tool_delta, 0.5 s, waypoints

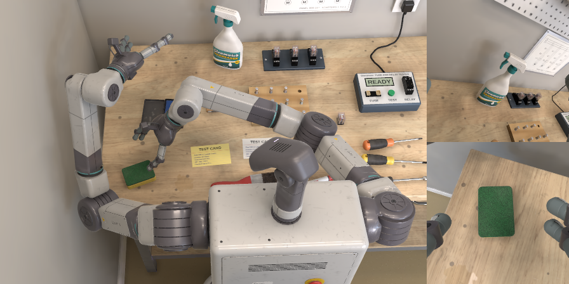R -224 1408 786, -58 79 -19, -37 -5 93, 91, tips 0 -54 146, 12 53 146, -12 53 147. L -203 1167 1009, 41 22 89, 85 -45 -28, 126, tips 0 75 145, 12 -74 147, -12 -74 147. Camera 1553, -1 87 50, 100 1 0

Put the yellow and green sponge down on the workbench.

done
